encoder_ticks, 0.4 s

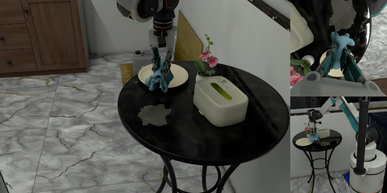R joints 12 47 130 0 90 -33, 712 -151 964, -1 0 -100, -34 94 0, 17. Torso joints 173. Camera -35 -673 1481, 64 51 -57, 62 -78 -1
2190,2579,3529,2048,3076,1677,17,173

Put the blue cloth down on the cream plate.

2136,2675,3447,2050,3071,1731,10,173
